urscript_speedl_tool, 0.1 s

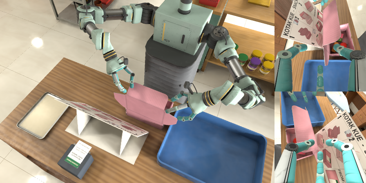R -50 789 574, 43 67 -61, -88 17 -43, 37, tips 0 -27 147, 23 13 146, -24 14 147. L 167 799 465, -72 69 10, 7 -7 100, 81, tips 0 49 147, 42 -24 147, -42 -24 146. Base. Camera 1060, 0 82 57, 100 0 0

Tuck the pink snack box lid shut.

speedl(in_tool([-0.033, 0.030, -0.005, 0.30, -0.09, -0.61]), a=5) # right
rq_move(188) # right
set_thumb([0.000, 0.000, 0.000]) # right
set_index([0.000, 0.000, 0.000]) # right
set_middle([0.000, 0.000, 0.000]) # right
speedl(in_tool([0.055, 0.028, 0.057, 0.00, 0.00, 0.00]), a=5) # left
rq_move(109) # left
set_thumb([0.000, 0.000, 0.000]) # left
set_index([0.000, 0.000, 0.000]) # left
set_middle([0.000, 0.000, 0.000]) # left
set_base([0.000, 0.000, 0.00])
